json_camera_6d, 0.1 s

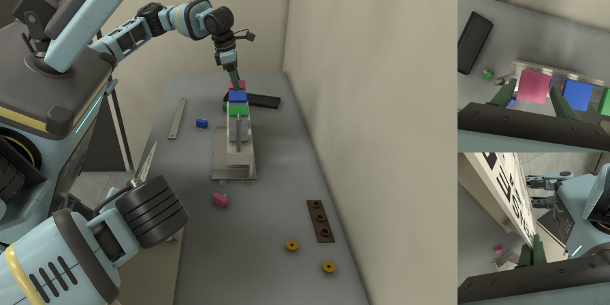R -178 119 579, -40 22 89, -87 -39 -30, 3. L 26 -243 1095, 27 77 58, -1 60 -80, 69. Base. Camera 690, 0 -80 -60
{"right": {"position": [-0.178, 0.119, 0.579], "rotation": [-0.281, 0.893, -0.352, -0.870, -0.392, -0.298], "gripper": 0.003}, "left": {"position": [0.026, -0.243, 1.095], "rotation": [0.963, -0.210, -0.167, -0.006, 0.604, -0.797], "gripper": 0.069}, "base": [0.000, 0.000, 0.000]}

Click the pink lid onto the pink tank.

{"right": {"position": [-0.178, 0.119, 0.578], "rotation": [-0.282, 0.892, -0.353, -0.869, -0.394, -0.299], "gripper": 0.000}, "left": {"position": [0.026, -0.252, 1.089], "rotation": [0.964, -0.209, -0.166, -0.006, 0.604, -0.797], "gripper": 0.069}, "base": [0.000, 0.000, 0.000]}
